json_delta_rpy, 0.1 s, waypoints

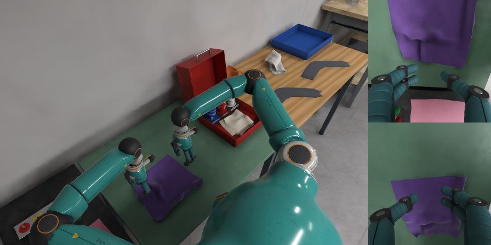R 445 -108 98, -1 1 -100, -100 0 1, 40, tips 0 -29 145, 12 28 147, -12 28 147. L 449 108 102, 0 1 -100, -100 0 0, 40, tips 0 29 145, 12 -28 146, -12 -28 146. Base. Camera -43 319 948, 53 -48 -70, -69 -73 -2

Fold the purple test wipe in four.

{"right": {"position": {"x": -0.1, "y": 0.4, "z": -0.6}, "rotation": {"roll": 0.0, "pitch": -0.2, "yaw": 0.2}, "grip": 0.33, "thumb": {"thumb_x": 0.0, "thumb_y": -0.3, "thumb_z": 0.0}, "index": {"index_x": 0.0, "index_y": 0.8, "index_z": 0.4}, "middle": {"middle_x": 0.0, "middle_y": 0.7, "middle_z": 0.1}}, "left": {"position": {"x": 7.0, "y": -1.1, "z": -3.6}, "rotation": {"roll": -0.1, "pitch": 0.0, "yaw": 11.9}, "grip": 0.26, "thumb": {"thumb_x": 0.0, "thumb_y": -4.9, "thumb_z": -0.5}, "index": {"index_x": 0.0, "index_y": 4.5, "index_z": -0.5}, "middle": {"middle_x": 0.0, "middle_y": 3.0, "middle_z": 0.0}}}
